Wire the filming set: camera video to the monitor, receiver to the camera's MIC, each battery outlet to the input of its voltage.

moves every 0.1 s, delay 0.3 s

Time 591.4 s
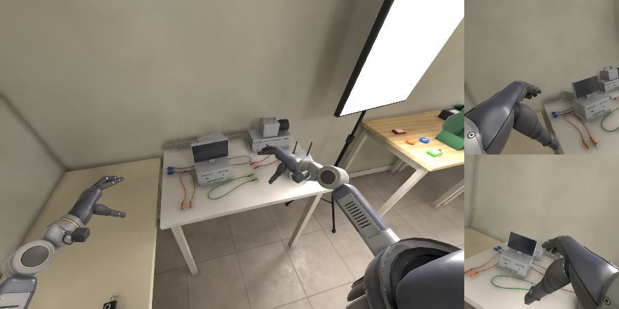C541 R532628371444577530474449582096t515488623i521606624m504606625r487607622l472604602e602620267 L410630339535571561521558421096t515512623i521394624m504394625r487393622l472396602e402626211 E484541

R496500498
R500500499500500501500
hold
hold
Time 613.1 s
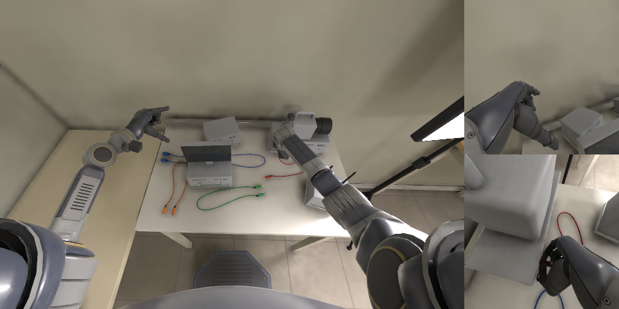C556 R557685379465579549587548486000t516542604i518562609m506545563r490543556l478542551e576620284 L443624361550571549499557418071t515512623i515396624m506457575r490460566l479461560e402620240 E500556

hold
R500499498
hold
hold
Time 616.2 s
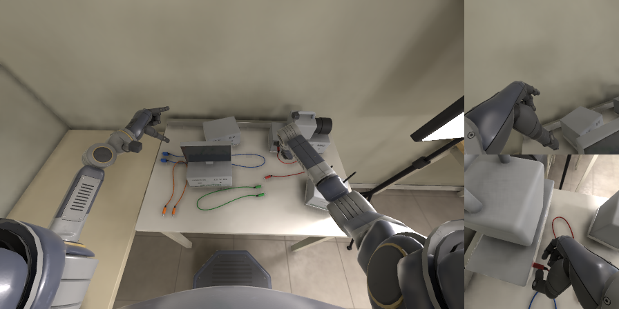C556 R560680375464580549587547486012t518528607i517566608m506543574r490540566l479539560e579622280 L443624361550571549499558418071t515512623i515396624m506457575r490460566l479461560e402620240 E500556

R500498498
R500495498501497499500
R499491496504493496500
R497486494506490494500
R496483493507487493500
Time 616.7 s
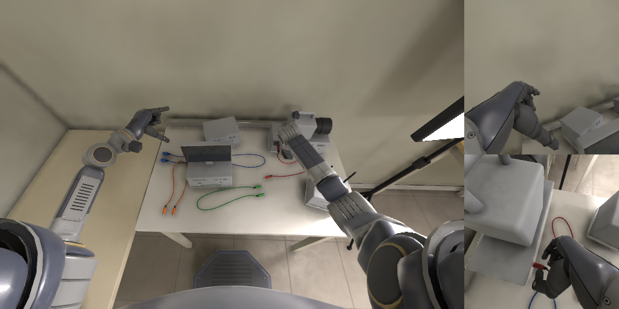C556 R560679375464580549587547487012t518528607i517566608m506543574r490540566l479539560e579622280 L443624361550571549499557418071t515512623i515396624m506457575r490460566l479461560e402620240 E500556

R496481493508486492500e508505483
R496480493509486492500e508505482
R496480493509486492500e506506482
R496481492508486492500e505506482
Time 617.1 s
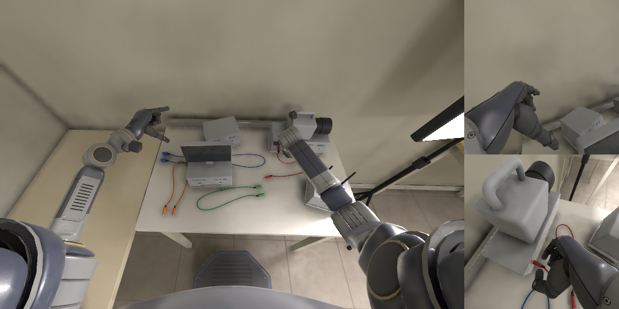C556 R558673373463578550592539506012t518528607i517566608m506544574r490540566l479539560e581625274 L443624361550571549499558418071t515512623i515396624m506457575r490460566l479461560e402620240 E500556

R496481493508486492500e504505482
R496481493509486492500e504504481
R495481492509486492500
R496481492508486492500
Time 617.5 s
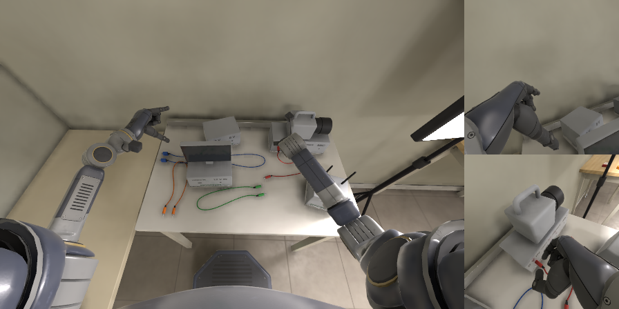C556 R556664370462577552592525530012t518528607i517566608m506544574r490540566l479539560e584627265 L443624361550571549499557418071t515512623i515396624m506457575r490460566l479461560e402620240 E500556

R496481493508485492500
R496481493508485492500
R496481493508486492500e510497486
R496481493508486492500e514495488
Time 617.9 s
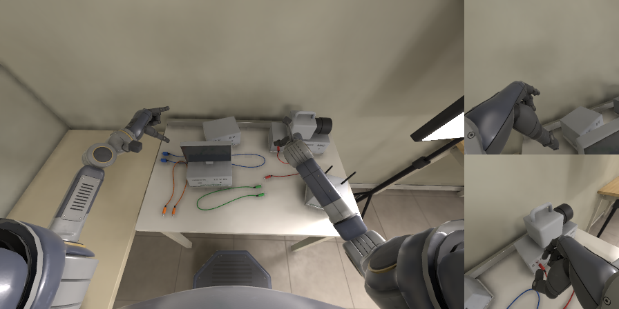C556 R554656367460575553585508552012t518528607i517566608m506544574r490540566l479539560e585629257 L443624361550571549499558418071t515512623i515396624m506457575r490460566l479461560e402620240 E500556

R496481493509486492500e516493489
R496480492509486492500
R496480492508486492500
R496481493508486492500
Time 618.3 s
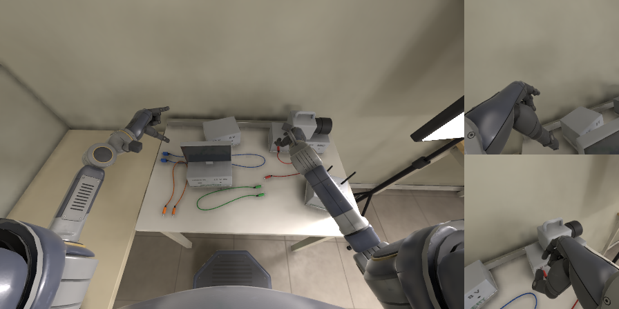C556 R552649365458574553573492568012t518528607i517566608m506544574r490540566l479539560e589628250 L443624361550571549499558418071t515512623i515396624m506457575r490460566l479461560e402620240 E500556

R496481493508485492500
R496481493508485493500
R496481493508486493500
R496480493508486492500
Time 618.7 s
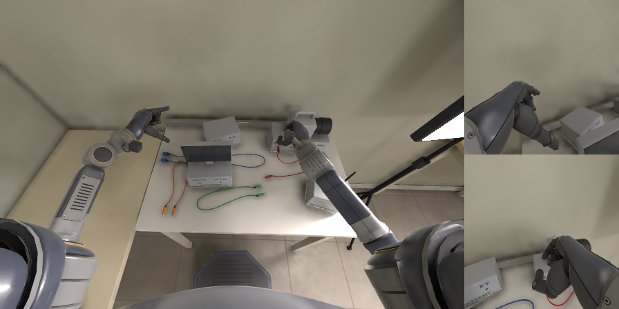C556 R550639362456572553552472581012t518528607i517566608m506544574r490540566l479539560e598623247 L443624361550571549499558418071t515512623i515396624m506457575r490460566l479461560e402620240 E500556

R496480493508486492500
R496480493508486492500
R496481493508486492500
R496482493508487493500
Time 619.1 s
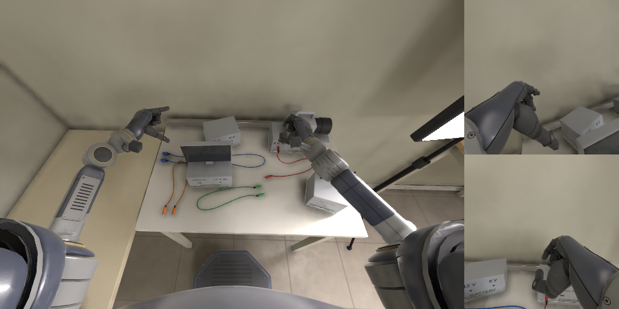C556 R548630359453571552528457586012t518528607i517566608m506544574r490540566l479539560e609614246 L443624361550571549499558418071t515512623i515396624m506457575r490460566l479461560e402620240 E500556

R497486495506490495500
R498491496504493497500
hold
hold
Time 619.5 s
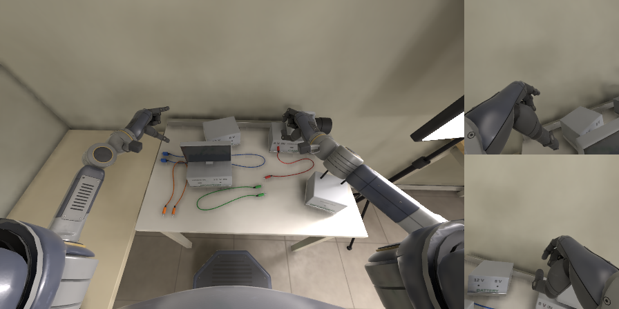C556 R546623357451571550508446584012t518528607i517566608m506544574r490540566l479539560e618602247 L443624361550571549499558418071t515512623i515396624m506457575r490460566l479461560e402620240 E500556

R500499499500500500500
R500499499 B501504504
B501514514
B501526526
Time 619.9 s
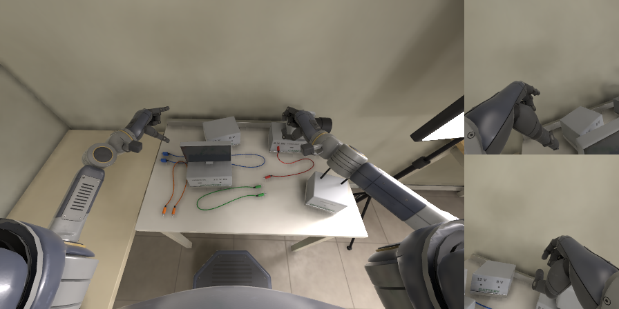C556 R545621356450571550501443582012t518528607i517566608m506544574r490540566l479539560e620598248 L443624361550571549499558418071t515512623i515396624m506457575r490460566l479461560e402620240 E500556

B500538537
B500547546
B500554553
B500557556
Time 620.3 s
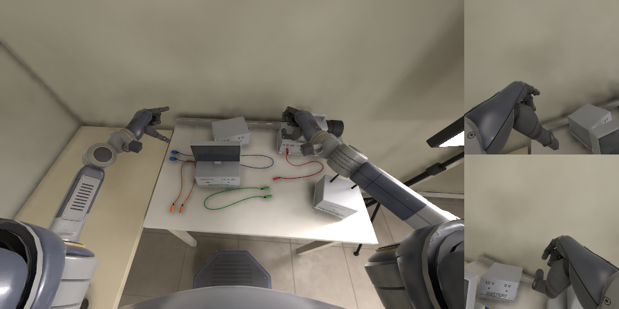C556 R544621356449571550501443582012t518528607i517566608m506544574r490540566l479539560e619598246 L442624361550571549499558418071t515512623i515396624m506457575r490460566l479461560e401620242 E500556

B500558557
B500556556
B500551551
B500544544
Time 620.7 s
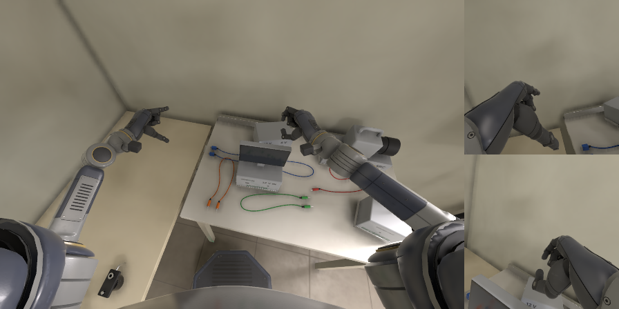C556 R545621356450571550500443582012t518528607i517566608m506544574r490540566l479539560e620598247 L443625361550571549500557418071t515512623i515396624m506457575r490460566l479461560e402620239 E500556

B500535535
B501524525
B501512512
hold
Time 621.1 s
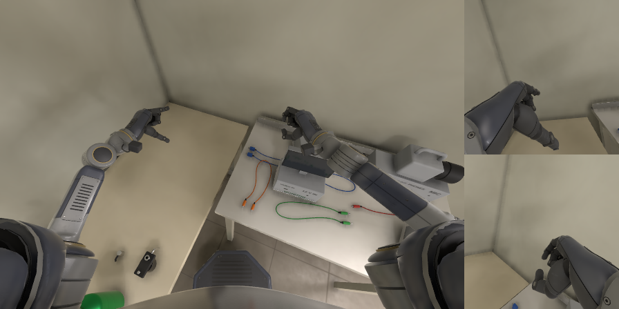C556 R546621356450571550500443582012t518528607i517566608m506544574r490540566l479539560e624598246 L444625361551571549500557418071t515512623i515396624m506457575r490460566l479461560e406620241 E500556

hold
hold
hold
hold
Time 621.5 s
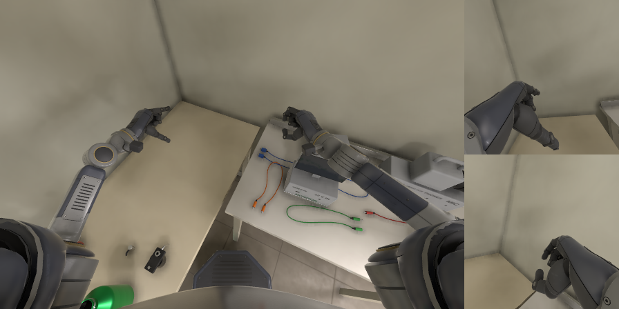C556 R546621356450571550501443582012t518528607i517566608m506544574r490540566l479539560e621598248 L444624361551571549499558418071t515512623i515396624m506457575r490460566l479461560e403620240 E500556

hold
hold
hold
hold
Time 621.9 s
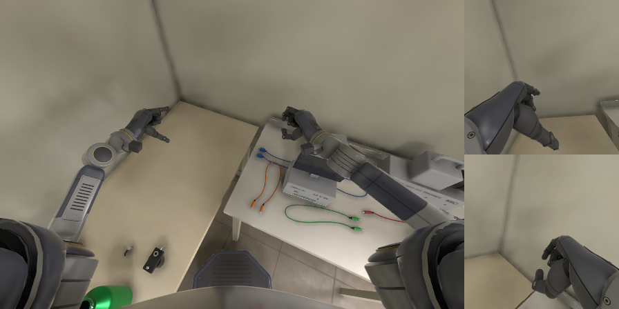C556 R545621356450571550501443582012t518528607i517566608m506544574r490540566l479539560e620598248 L443624361550571549499558418071t515512623i515396624m506457575r490460566l479461560e402620240 E500556

hold
Re497506498
Re493512496
Re492514495
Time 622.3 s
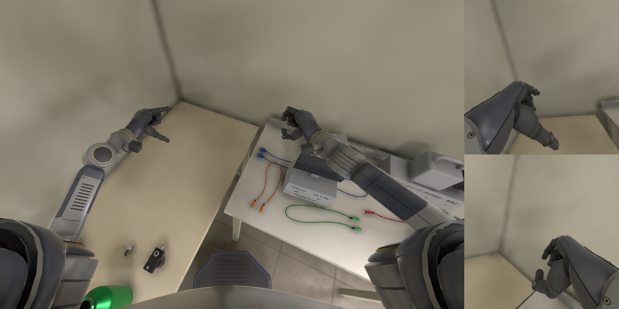C556 R545621356450571550501443582012t518528607i517566608m506544574r490540566l479539560e620598248 L443624361550571549499557418071t515512623i515396624m506457575r490460566l479461560e401620240 E500556

Re491514495
Re490515495
Re489516495
Re488517495
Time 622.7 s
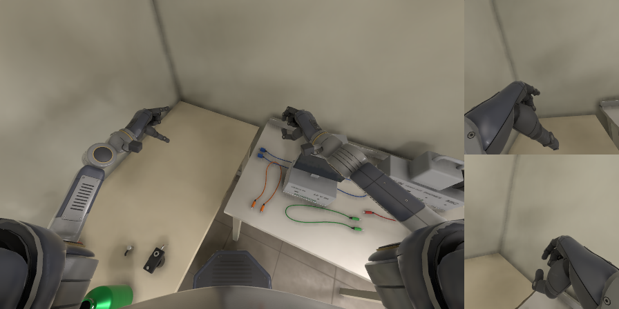C556 R545621356450571550501443582012t518528607i517566608m506544574r490540566l479539560e618602246 L443624361550571549499558418071t515512623i515396624m506457575r490460566l479461560e402620240 E500556

Re485518495
Re482520494
Re483518495
hold
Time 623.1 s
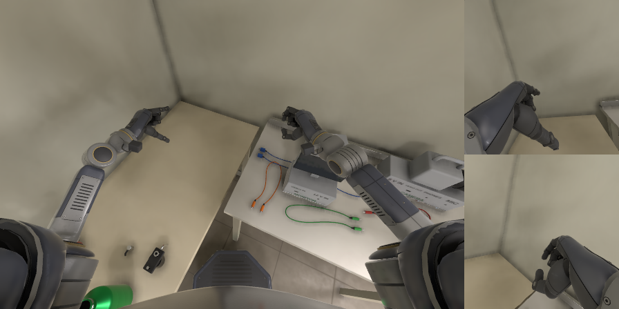C556 R545621356450571550501443582012t518528607i517566608m506544574r490540566l479539560e613609243 L443624361550571549499557418071t515512623i515396624m506457575r490460566l479461560e401620240 E500556

hold
R500500499t500501500i500499500
R499505501498502500500t500503499i500497499
R498511505496506501500t500507497i501493497m500500498r500500498l500500498
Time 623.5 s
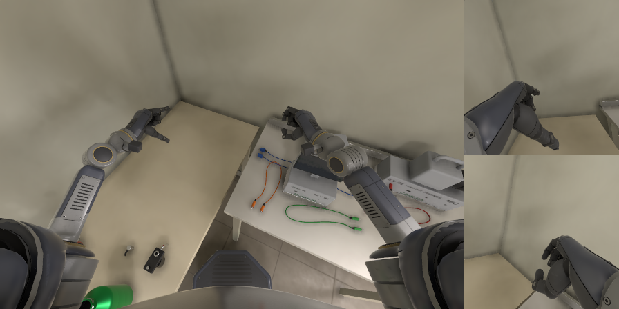C556 R546621356450571550501443582012t518528607i517566608m506544574r490540566l479539560e607616241 L443624361550571549499557418071t515512623i515396624m506457575r490460566l479461560e402620240 E500556

R498517509494510502500t500501500i500499500m500500501r500500501l501500500
R497524512492513503500i500502501m500500501r500500501
R497528513490515503500l500500501
R497528513490516503500
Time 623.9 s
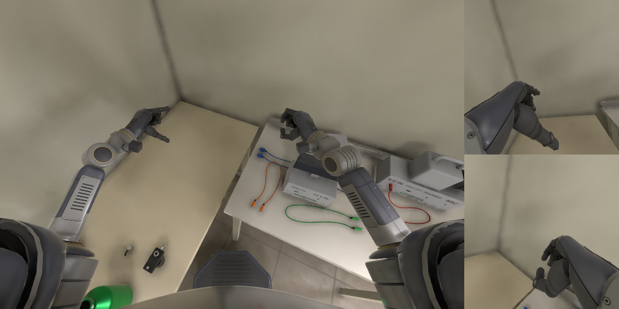C556 R545624358452572550507446584005t518532605i518561606m506543573r490540565l479539559e601621242 L443624361550571549499557418071t515512623i515396624m506457575r490460566l479461560e401620240 E500556

R497528513490516503500t500499500
R498529513490515503500
R499529513490515503500
R499531514490515502500
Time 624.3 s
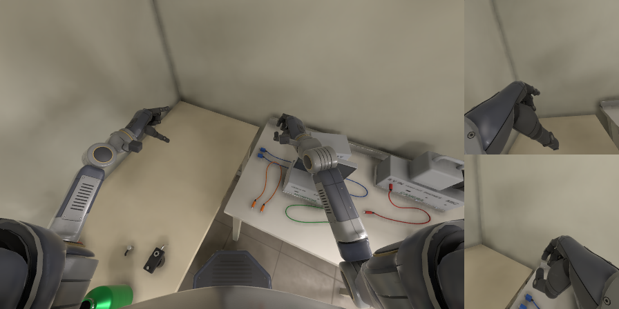C556 R544637364459578548529461587009t518530606i518565608m506543574r490540566l479539560e580633244 L443624361550571549499557418071t515512623i515396624m506457575r490460566l479461560e402620240 E500556

R498536514491514502500e501496524
R497542512492514503500e500495523
R498547511492513503500e498495523
R499550511493512502500e496495525
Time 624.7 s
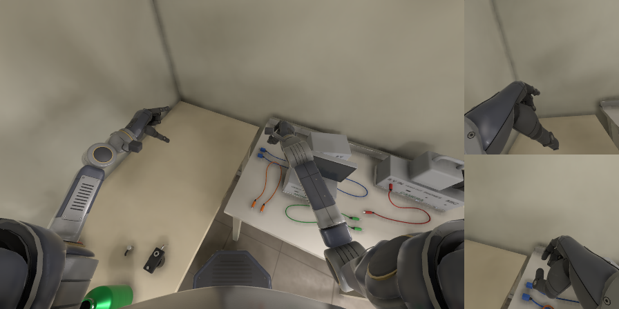C556 R543652371467584544549476584010t518529606i518565608m506543574r490540566l479539560e574634252 L443624361550571549499558418071t515512623i515396624m506457575r490460566l479461560e402620240 E500556

R498550510493511502500e495494526
R498546508494509502500e493493525
R500535505497506501500e494494518
R501523501499503501500
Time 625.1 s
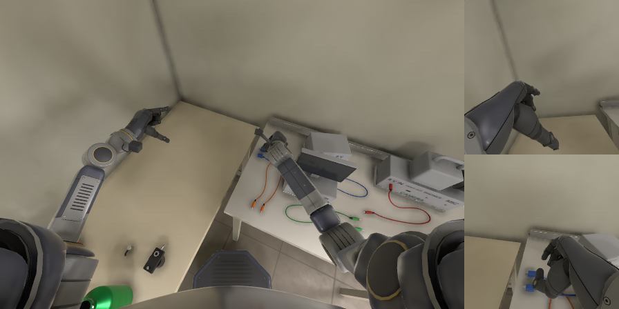C556 R542674376471588539565488575010t518529606i518565608m506543574r490540566l479539560e573632262 L443624361550571549499557418071t515512623i515396624m506457575r490460566l479461560e402620240 E500556

R501511499
hold
hold
hold
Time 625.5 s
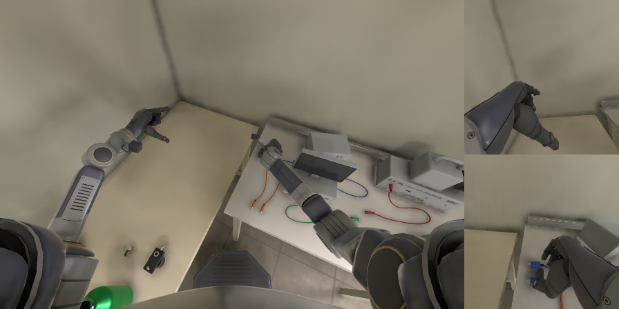C556 R542688378473589537571493570010t518529606i518565608m506543574r490540566l479539560e571630270 L443624361550571549499557418071t515512623i515396624m506457575r490460566l479461560e402620240 E500556

R505506503499500500500
R510514507
R512517508
R511517507
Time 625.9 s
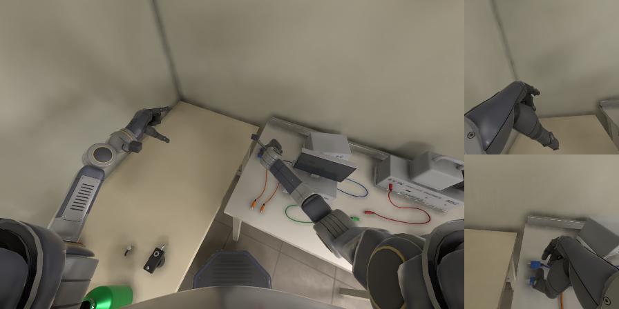C556 R542689378472589537571493570010t518529606i518565608m506543574r490540566l479539560e571630270 L443624361550571549499558418071t515512623i515396624m506457575r490460566l479461560e402620240 E500556

R509513505
R506509503
R506511502t498500500
R507511503
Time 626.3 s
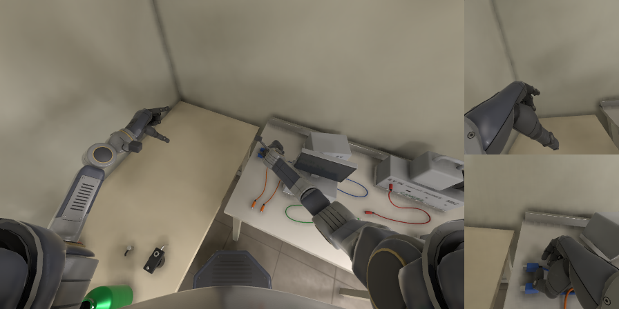C556 R547695382472589537571493570010t519529606i518565608m506543574r490540566l479539560e570628275 L443624361550571549499557418071t515512623i515396624m506457575r490460566l479461560e402620240 E500556

R507511503t495500501
R506510501t494499501
hold
Rt500499500
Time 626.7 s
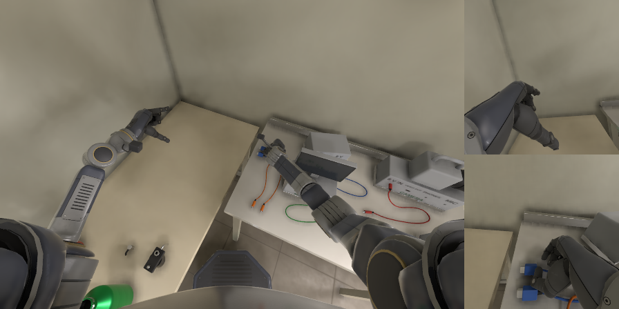C556 R549697386471589536571495570008t521531606i518565608m506543574r490540566l479539560e570626279 L443624362550571549499558418071t515512623i515396624m506457575r490460566l479461560e402620241 E500556

Rt502500500
R501499499
Rt501500500
Rt500504500i500496500
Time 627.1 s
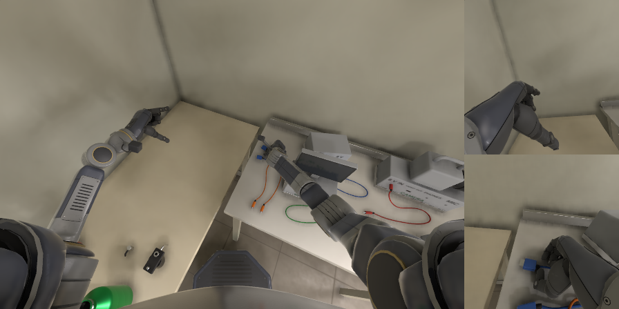C556 R550699385472589536571494570010t516529607i518565608m506543574r490540566l479539560e569626278 L443624361550571549499557418071t515512623i515396624m506457575r490460566l479461560e402620239 E500556

Rt500505500i500495500
Ri500495500
Ri501495500
Rt500501500i501495500
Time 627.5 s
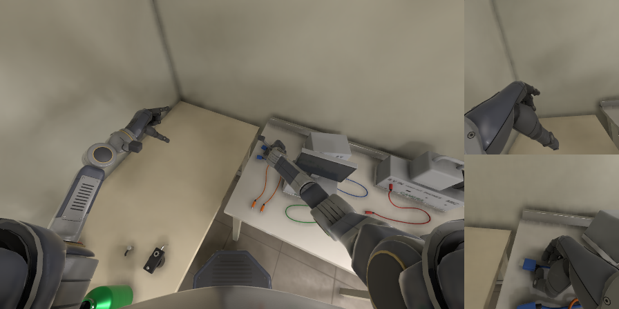C556 R550699385473589536571493570007t518531607i518563608m506543574r490540566l479539560e569626279 L443624361550571549499557418071t515512623i515396624m506457575r490460566l479461560e402620240 E500556

Rt500502500i501495500
Rt500503500i500495500
Rt500503500i500495500
Rt500503500i501495499
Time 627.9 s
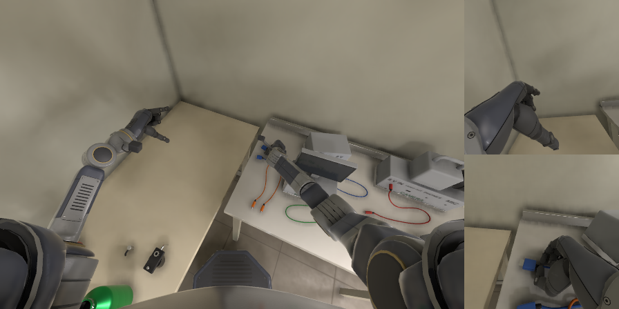C556 R550699385473589536571493570001t518535607i519557608m506543574r490540566l479539560e569626279 L443624361550571549499558418071t515512623i515396624m506457575r490460566l479461560e402620240 E500556

Rt500498499i501495498
Rt500504497i501495497
Rm500500499r500500498l500500498
R500498499m500500498
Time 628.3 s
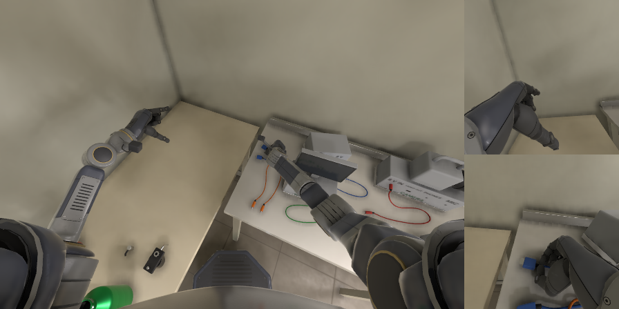C556 R550699385473589536571493570000t518537607i519552609m506543574r490540566l479539560e569626279 L443624361550571549499557418071t515512623i515396624m506457575r490460566l479461560e402620240 E500556

R500494499r500500498
R501489498t500505498m500500498l501500499
R501480498
R500474499r500500499
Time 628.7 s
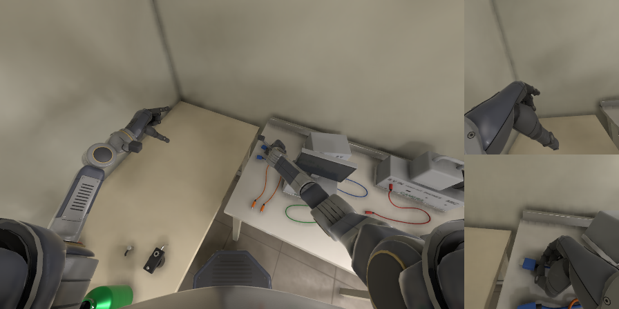C556 R550699385473589536571493570000t518536606i520550608m506543573r490540565l478539558e569626279 L443624361550571549499558418071t515512623i515396624m506457575r490460566l479461560e402620240 E500556

R500482499t500505498
R501494499
hold
Ri501496497
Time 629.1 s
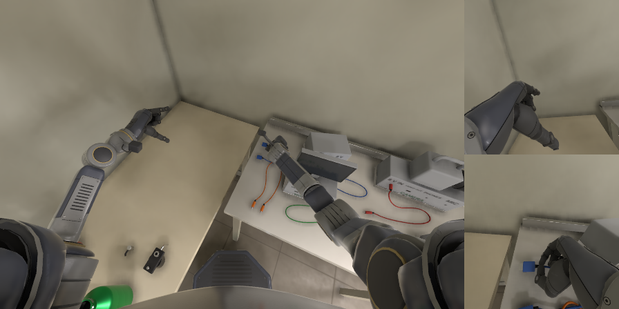C556 R550690385473589537571493570000t518537607i520551608m506544571r491540563l479539557e572627276 L443624361550571549499558418071t515512623i515396624m506457575r490460566l479461560e402620240 E500556

R500499499
hold
hold
hold
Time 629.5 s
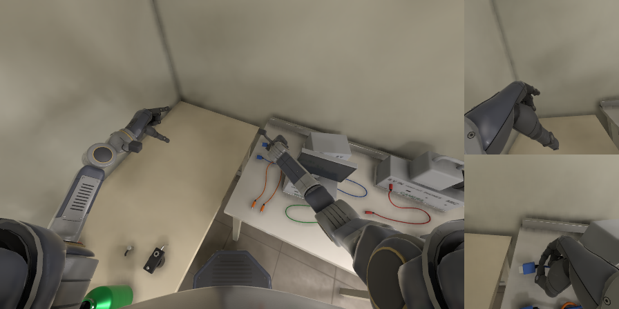C556 R550690385473589536571493570000t518537607i520551608m506543571r491540563l479539557e572627275 L443624361550571549499557418071t515512623i515396624m506457575r490460566l479461560e402620240 E500556

hold
hold
hold
Rt500502498i500499498
Rt500497500i499507499m500500502r500500502l500500501
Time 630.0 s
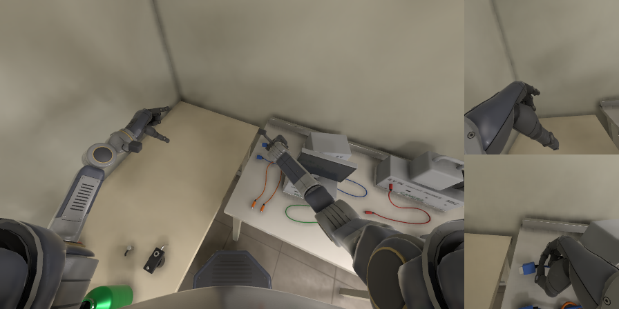C556 R550690385473589536571493570000t518537607i520551608m506543571r491540563l479539557e572627275 L443624361550571549499558418071t515512623i515396624m506457575r490460566l479461560e402620240 E500556

Rt500493501i499512500m500500503l500500502
Rt500492502i498512501
Rt500495500r499500502
hold
hold
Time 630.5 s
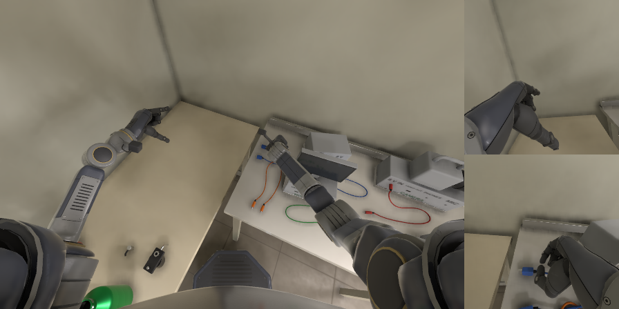C556 R550690385473589536571493570001t518534607i519557607m506543573r491540565l479539558e572627275 L443624361550571549499558418071t515512623i515396624m506457575r490460566l479461560e402620240 E500556

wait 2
R495498497499502502500e501498503
R490497494499503504500
R487496494499503504500
R488497494499503504500
